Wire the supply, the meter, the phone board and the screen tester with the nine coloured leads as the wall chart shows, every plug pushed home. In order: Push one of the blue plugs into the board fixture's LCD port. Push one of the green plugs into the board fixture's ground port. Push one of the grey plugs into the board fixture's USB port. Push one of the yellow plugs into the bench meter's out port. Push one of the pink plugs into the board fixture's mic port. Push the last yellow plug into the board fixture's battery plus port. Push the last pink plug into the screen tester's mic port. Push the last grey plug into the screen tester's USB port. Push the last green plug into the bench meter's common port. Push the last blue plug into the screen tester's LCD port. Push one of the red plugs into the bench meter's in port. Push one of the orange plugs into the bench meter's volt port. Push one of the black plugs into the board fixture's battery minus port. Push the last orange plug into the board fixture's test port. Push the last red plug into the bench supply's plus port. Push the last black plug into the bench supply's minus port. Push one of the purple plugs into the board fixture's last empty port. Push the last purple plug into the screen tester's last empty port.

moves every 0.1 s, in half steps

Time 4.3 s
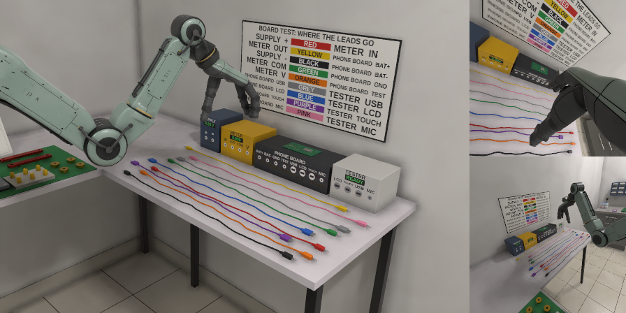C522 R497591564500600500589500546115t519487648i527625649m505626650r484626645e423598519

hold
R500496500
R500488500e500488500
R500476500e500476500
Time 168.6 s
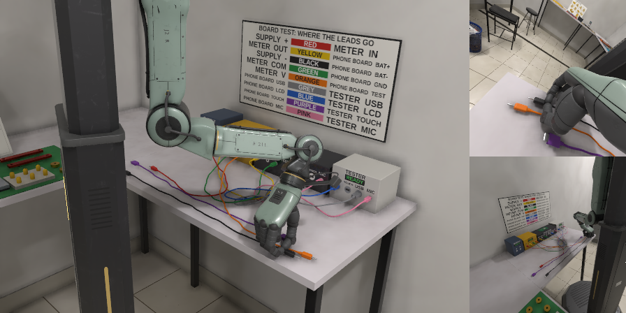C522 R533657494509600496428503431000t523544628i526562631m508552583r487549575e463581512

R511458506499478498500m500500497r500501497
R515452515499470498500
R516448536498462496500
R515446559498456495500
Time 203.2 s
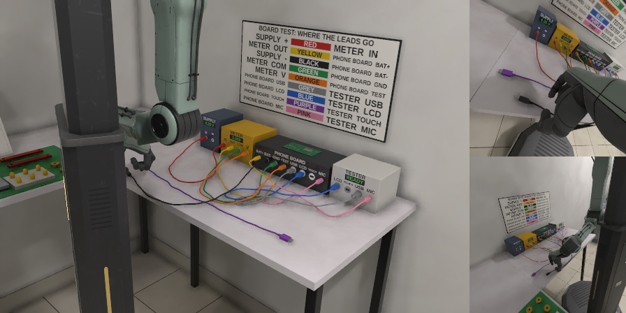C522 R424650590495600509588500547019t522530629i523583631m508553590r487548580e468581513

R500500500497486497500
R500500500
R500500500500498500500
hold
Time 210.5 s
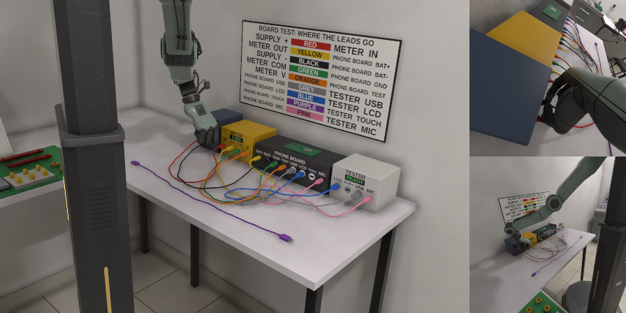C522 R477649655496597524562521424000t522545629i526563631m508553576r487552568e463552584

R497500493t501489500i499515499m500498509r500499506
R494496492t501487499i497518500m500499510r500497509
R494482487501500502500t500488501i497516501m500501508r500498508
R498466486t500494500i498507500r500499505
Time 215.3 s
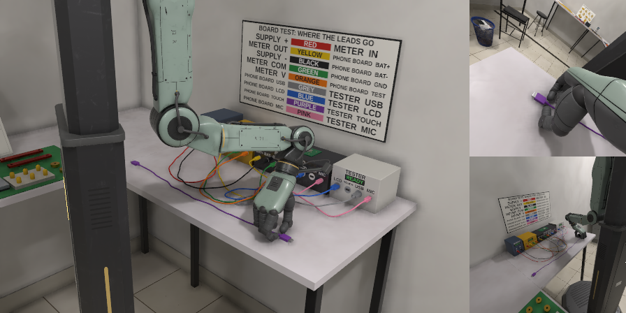C522 R533659515507600498435504424007t523537629i524573630m508553589r487548580e467581512

Rt500503500i501496501
Rt500503500i500496501
Rt500503500i500496501
Rt500504500i500495500
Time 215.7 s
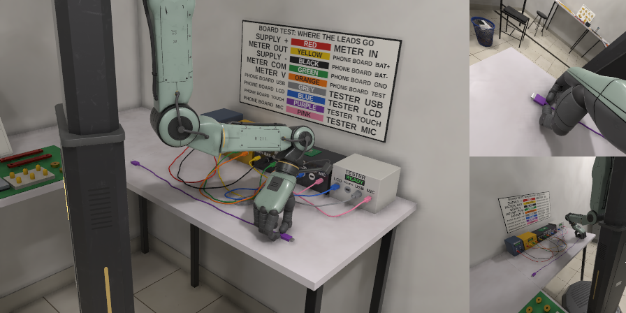C522 R533659515508600498435504424001t523540629i525568631m508553589r487548580e467581512

Rt499504500i500495500
Rt499504500
Rt500504500
Rt500502499i500498499
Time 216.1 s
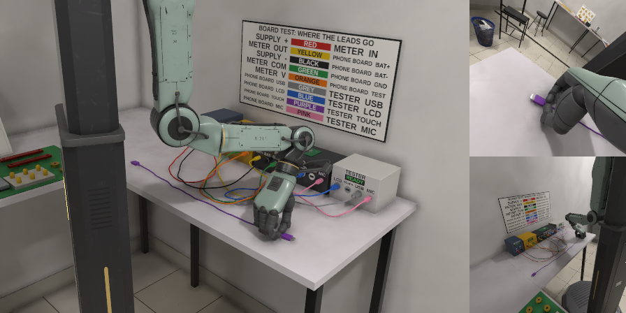C522 R533659515508600498435504424000t522544629i525564631m508553589r487548580e467581512

R500498500t501504498i501496498m500499498r500500498
R502490499i501495498m500499496r500500496
R504482498501494497500
R504476498502488495500m500500496r500500496
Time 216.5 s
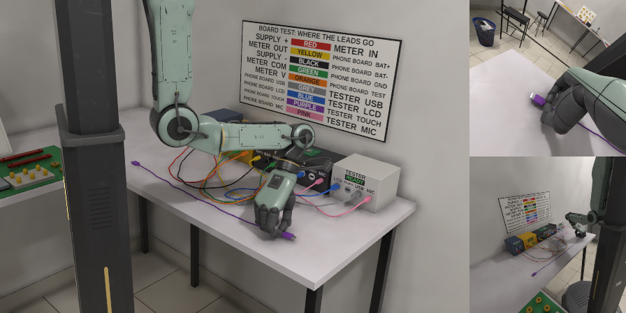C522 R533657515508600499437504423000t522544629i525563631m508552586r487548576e466581511

R506470499503480492500m500500496r500500497
R510464502506474489500m500500496r500500497
R515456509508466488500t501504498m500500496r500501497
R520452520506460489500
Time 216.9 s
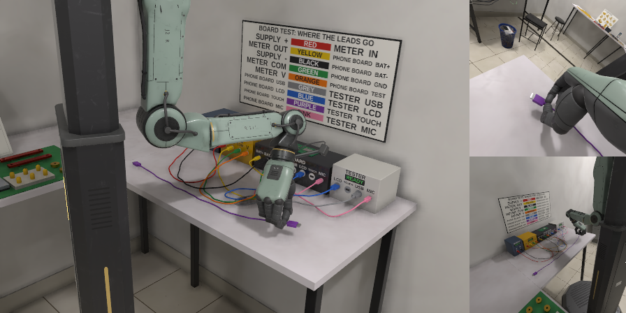C522 R536648516515599506454512412000t522544629i525563631m509552581r487549572e459581508

R523452542500458491500m500501498r500501498
R527454565497456493500t501505497i501495497m500501498r500501498
R526464578493456494500t501506497m500501498r500501498
R525476585491458495500t501507497i501494497m500501498r500501498
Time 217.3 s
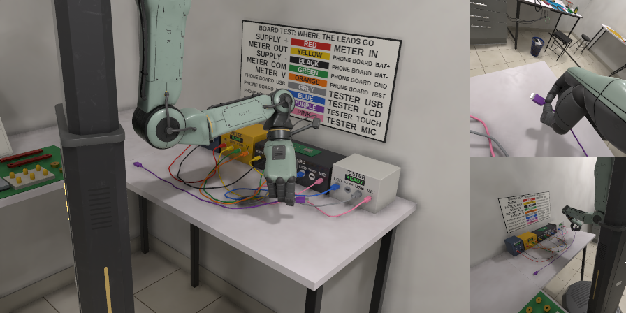C522 R541639529518598509487512402000t522545629i525563631m509553578r487550570e460581506

R523486586491458495500t501507496i501493496m500501498r500501498
R521492585493456494500t501508496i501492496
R522500582495456494500
R523506580497458493500
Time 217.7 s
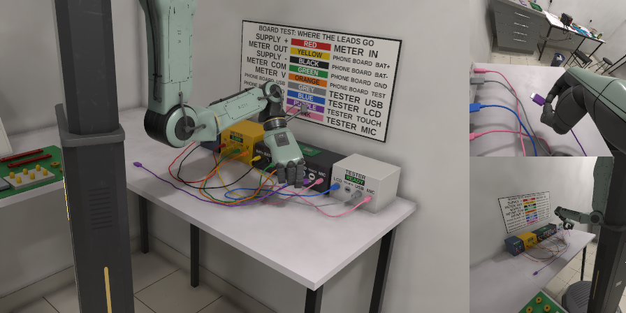C522 R546637548519598509520505402000t522545629i525562631m509554576r487551568e466581510

R521512572499460492500
R519518562499464494500
R517522554502468495500
R516524545503472497500
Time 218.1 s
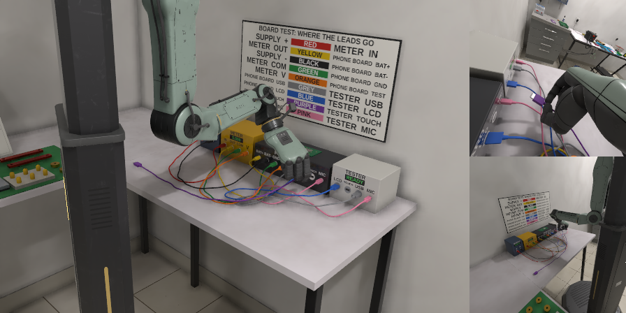C522 R551640563521597513546501411000t522545629i525562631m509554576r487551568e469581512

R512526536503478497500
R510526528503482497500
R507522521503486497500
R505518515501490497500
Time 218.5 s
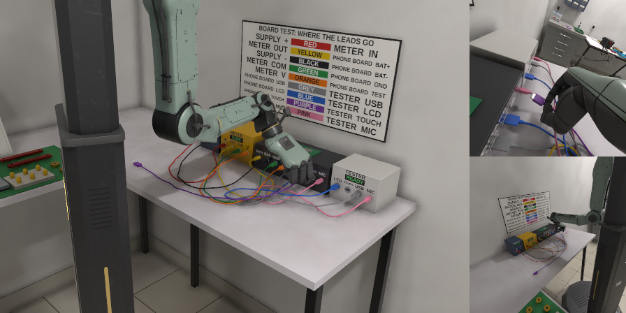C522 R553645570521596517559501419000t522545629i525562631m509554576r487551568e470581513

R505512511502492499500i502493496
R503508507502494499500t500505497i501495497
R502506504t501504498i501496498
R501504502t500504498m500499501r500500501
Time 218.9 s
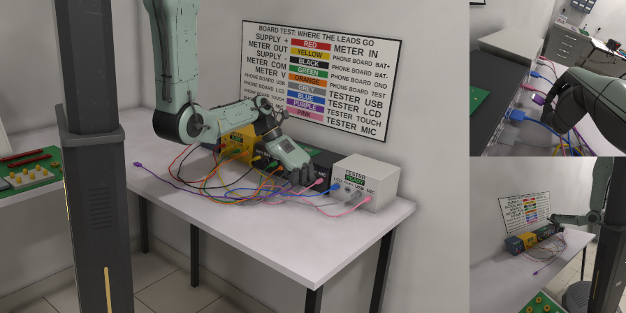C522 R554648572521596518562501422000t522544629i525562631m509554576r487551568e470581514

hold
Rm500499502r500500502
hold
hold
R509500509492490512500
